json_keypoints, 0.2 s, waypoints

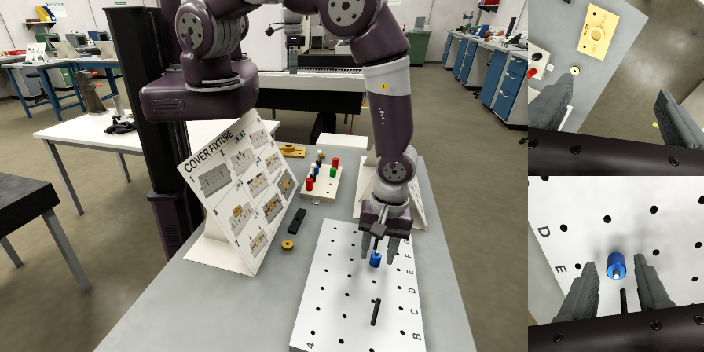R 406 -379 53, 0 0 -100, -94 34 1, 42. L 277 331 334, -1 0 -100, -1 100 0, 94. Base. Camera 174 -839 521, -2 87 -49, 100 0 -4
{"right": {"points": [406.5, -378.9, 173.2, 434.9, -389.3, 53.1, 377.0, -368.0, 53.4]}, "left": {"points": [278.9, 330.8, 454.0, 277.0, 387.8, 334.0, 277.9, 273.8, 334.0]}, "base": [0.0, 0.0, 0.000]}

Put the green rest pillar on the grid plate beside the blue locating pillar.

{"right": {"points": [404.7, -375.8, 220.2, 432.8, -385.8, 100.0, 374.8, -364.6, 100.5]}, "left": {"points": [278.7, 331.2, 454.0, 276.9, 388.0, 333.9, 277.8, 274.0, 334.1]}}
